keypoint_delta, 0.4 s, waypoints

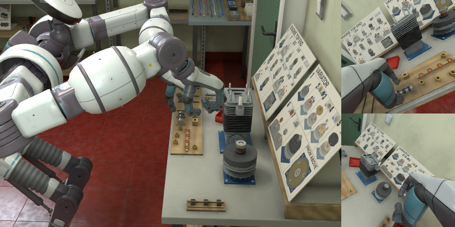R 90 610 1066, 0 100 0, 96 0 29, 8, tips 24 38 133, 26 79 135, 8 54 93. L 28 836 1520, 0 100 0, -100 0 -2, 17, tips 21 -32 153, 23 -84 155, 8 -54 93. Base. Camera 896, -1 49 87, 100 1 0

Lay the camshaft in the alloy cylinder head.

R500500500496501498505501501t500500500i500500500m501500500 L502535495498501500507500501t500500500i500500500m500500499 B500500500
